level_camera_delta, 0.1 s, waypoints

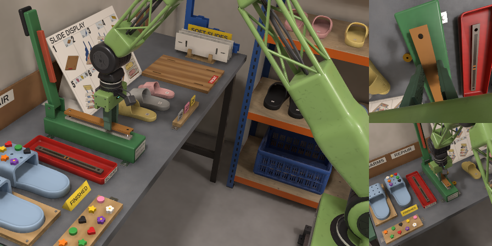R -157 754 1112, 0 100 0, -39 0 -92, 26. Camera 834, 5 54 84, 100 -10 0

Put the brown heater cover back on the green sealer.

R500504500500500500490
